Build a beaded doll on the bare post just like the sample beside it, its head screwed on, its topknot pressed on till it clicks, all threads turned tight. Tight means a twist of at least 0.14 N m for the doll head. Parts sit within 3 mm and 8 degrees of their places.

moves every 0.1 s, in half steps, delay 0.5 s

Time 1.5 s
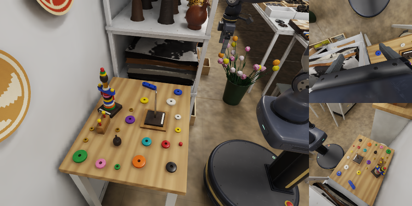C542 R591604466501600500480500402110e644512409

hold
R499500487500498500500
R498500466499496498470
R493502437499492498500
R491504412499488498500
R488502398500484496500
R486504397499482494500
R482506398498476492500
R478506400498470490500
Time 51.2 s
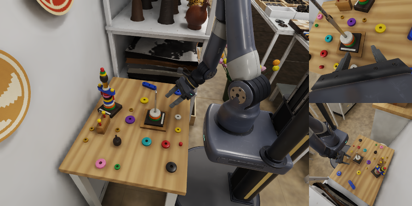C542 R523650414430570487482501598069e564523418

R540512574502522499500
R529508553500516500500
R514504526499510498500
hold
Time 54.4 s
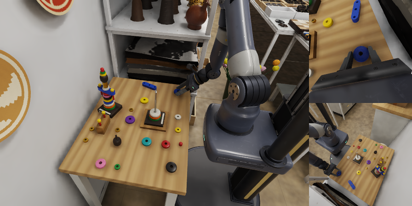C542 R537662450430571513519501598047e579534438

R458420431500480500500
R457422430498480501500
R454426429499480503500
R452436423499478503500
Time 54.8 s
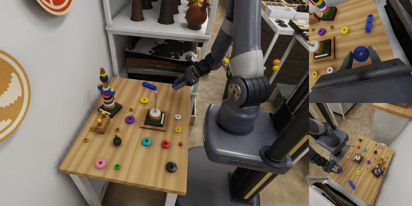C542 R531644439430571506509501600047e577518414

R448446416498476501500
R444458411498476501500
R445472413498476501500
R454486429498478501500
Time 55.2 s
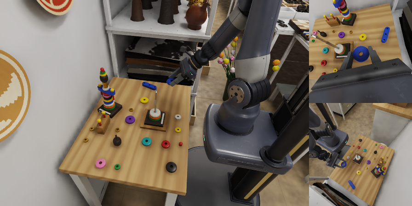C542 R523629426430571497496500600047e581511394

R468494449498484501500
R484498474
hold
hold
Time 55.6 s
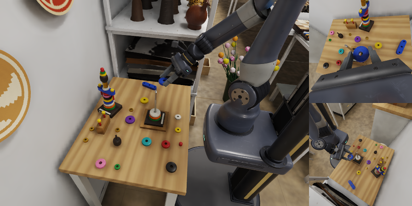C542 R510616405432571484477500597047e588509377

hold
hold
hold
R498510501
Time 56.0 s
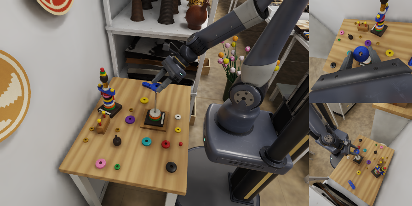C542 R504615396434571477468501595047e588509377

R498522501
R500528500
R500534500
R501546502
R501558502
R500564500
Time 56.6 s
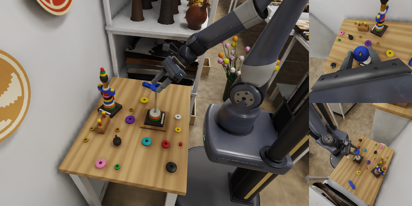C542 R504617396433571477468501595047e585509379

R500566500
R503564501
R503562501
R500558500
